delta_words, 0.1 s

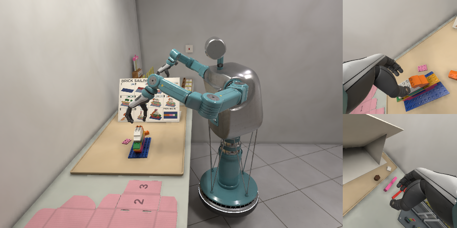R -85 419 1627, 0 100 -1, -100 0 -3, 40, tips 15 19 124, 21 74 125, 4 74 125. L -194 448 989, -2 100 -1, 99 2 13, 45, tips 15 -17 124, 22 -77 126, 4 -77 125. Base. Camera 617, -2 40 92, 100 5 0

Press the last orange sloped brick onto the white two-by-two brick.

R right 0 open 1t500500500i500500500m500500500 L right 3 up 4 away 51 ccw 7 close 1t500499500i499500500m500501500
